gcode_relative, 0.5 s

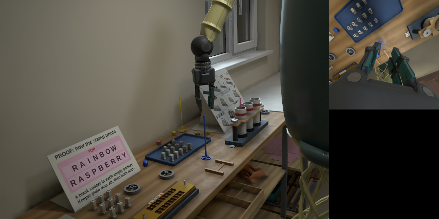R 616 -73 230, 0 0 -100, -55 -84 1, 33. Camera -252 756 558, 78 -56 -27, -60 -79 -8

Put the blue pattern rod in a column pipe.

G91 G1 X-1.2 Y13.4 Z-0.6 A0.1 B-0.1 C-0.2 S33.3
